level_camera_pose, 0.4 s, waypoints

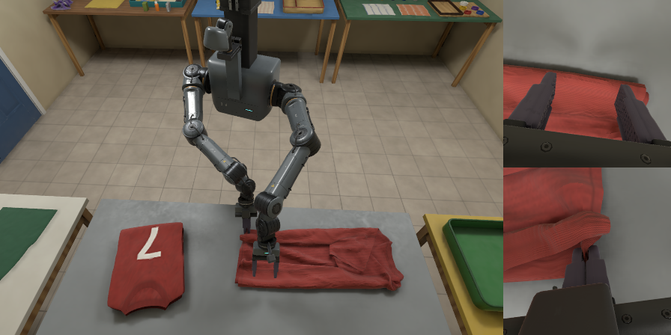R -26 1125 586, 2 82 -57, -100 4 2, 5. L 45 1059 376, -4 87 -49, -100 -1 7, 68. Base. Camera 1937, 0 76 65, 100 0 0
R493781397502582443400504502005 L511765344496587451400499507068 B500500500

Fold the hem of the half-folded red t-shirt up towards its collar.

L498767344499587450400502505068
